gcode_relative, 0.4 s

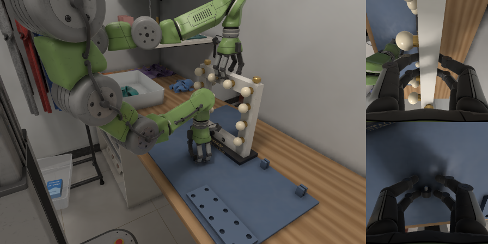R 486 -52 806, 0 0 -100, -15 -99 0, 33, tips 18 -24 147, 18 25 147, -18 22 145, -18 -22 145. L 646 3 1105, 6 -1 -100, 100 5 6, 26, tips 19 23 144, 18 -19 144, -18 -19 144, -18 24 145. Base. Camera 40 -646 1391, 46 74 -50, 86 -52 2

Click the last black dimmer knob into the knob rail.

T1 G91 G1 X-0.5 Y-0.2 Z0.7 A-0.3 B-2.0 C0.0 S33.6
T1 M100 (middle) 0.0 1.0 0.7
T1 M100 (ring) 0.0 -1.0 0.7
T2 G91 G1 X0.0 Y0.0 Z0.0 A0.0 B0.0 C0.0 S11.8
